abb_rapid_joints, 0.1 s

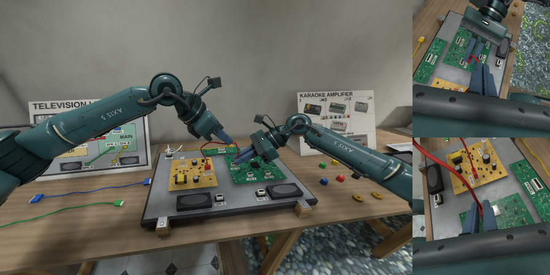R joints 63 60 -55 103 -67 67 -46, 477 -170 101, 13 75 -65, 99 -16 1, 9. L joints 93 18 -72 96 -82 63 -4, 443 -113 208, 9 -71 -70, -99 -13 0, 1. Torso joints 259. Base. Camera 119 -11 411, 86 -11 -51, -13 -99 0
T_ROB_R: MoveAbsJ [62.8,59.7,-54.5,102.8,-66.8,67.2,-46.3], vmax, fine, tool0;
T_ROB_R: g_MoveTo 8.8;
T_ROB_L: MoveAbsJ [92.9,18.2,-71.7,95.8,-82.1,63.5,-3.6], vmax, fine, tool0;
T_ROB_L: g_MoveTo 1.2;
Set_torso [259.2];
Set_base [0.0,0.0,0.0];

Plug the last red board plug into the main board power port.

T_ROB_R: MoveAbsJ [63.3,56.2,-54.2,96.8,-62.6,74.2,-54.8], vmax, fine, tool0;
T_ROB_R: g_MoveTo 0.0;
T_ROB_L: g_MoveTo 0.2;
